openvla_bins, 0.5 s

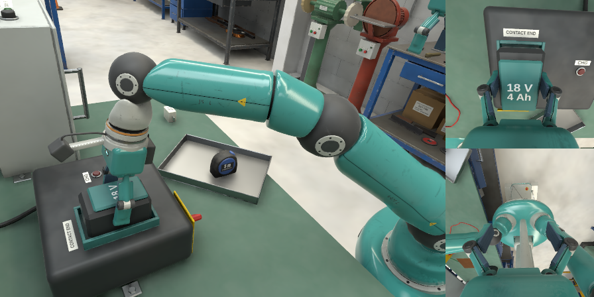R 469 -223 714, -10 83 55, 86 -21 47, 96. L -190 97 549, -28 85 45, -50 -53 68, 70. Camera 548, 10 -83 -56

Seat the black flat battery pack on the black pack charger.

128 128 128 128 128 128 255 127 135 132 128 128 128 146
